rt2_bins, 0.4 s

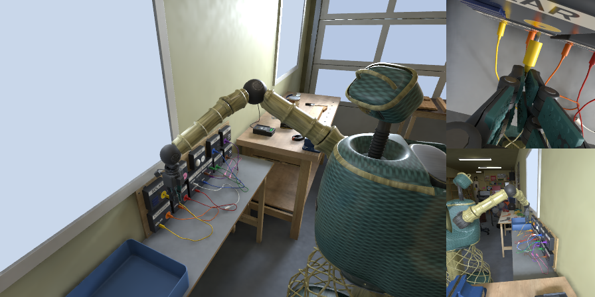R 810 69 208, 4 0 -100, -19 -98 0, 5. Base. Camera 325 843 942, 27 -84 -48, -96 -29 -2

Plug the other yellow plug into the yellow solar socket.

0 137 126 128 128 129 129 254 128 128 128
